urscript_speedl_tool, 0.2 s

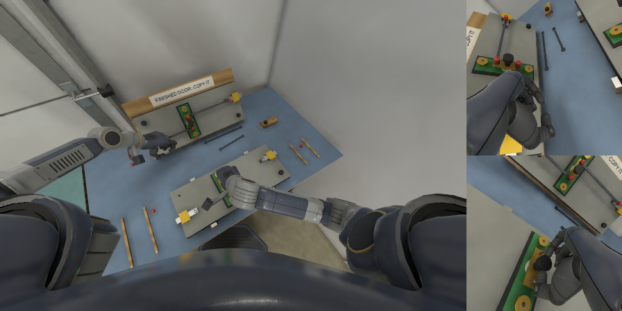R -32 614 216, 0 100 0, -45 0 90, 14, tips 17 27 107, 17 67 109, 7 45 63, -10 43 56, -22 42 51. L -279 582 342, 0 100 0, -71 0 -71, 8, tips 17 -31 106, 18 -64 108, 6 -43 74, -10 -40 66, -22 -39 59. Base. Head 0 60. Camera 691, 0 87 50, 100 0 0

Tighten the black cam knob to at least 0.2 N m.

speedl(in_tool([0.003, 0.005, 0.004, 0.00, 0.00, -1.43]), a=5) # right
rq_move(206) # right
set_thumb([0.004, -0.013, -0.004]) # right
set_index([0.003, 0.013, -0.002]) # right
set_middle([0.000, -0.002, 0.016]) # right
set_ring([0.001, -0.006, 0.010]) # right
set_little([0.000, 0.000, 0.000]) # right
speedl(in_tool([0.000, 0.000, 0.000, 0.00, 0.00, 0.00]), a=5) # left
rq_move(235) # left
set_thumb([0.000, 0.000, 0.000]) # left
set_index([0.000, 0.000, 0.000]) # left
set_middle([0.000, 0.000, 0.000]) # left
set_ring([0.000, 0.000, 0.000]) # left
set_little([0.000, 0.000, 0.000]) # left
set_base([0.000, 0.000, 0.00])
set_head([0.00, 0.00])
